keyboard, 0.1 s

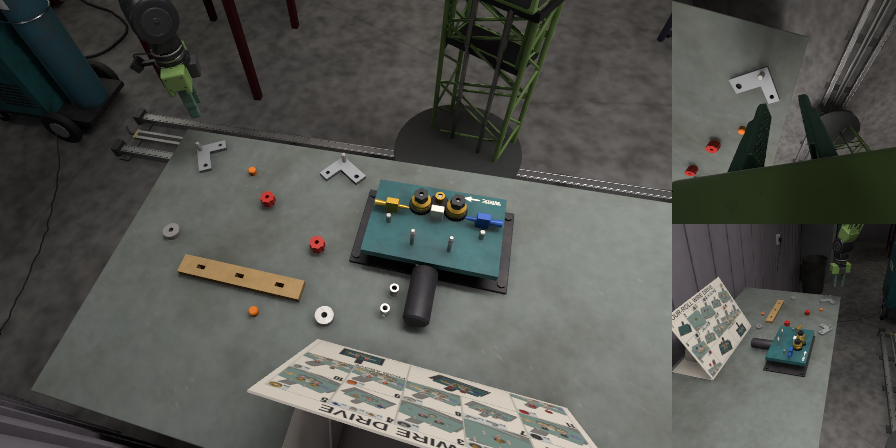R -388 694 774, 0 100 0, -19 0 98, 36. Base. Camera 1648, -8 84 54, 100 10 0

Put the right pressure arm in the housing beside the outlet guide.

> d4 f1 s6
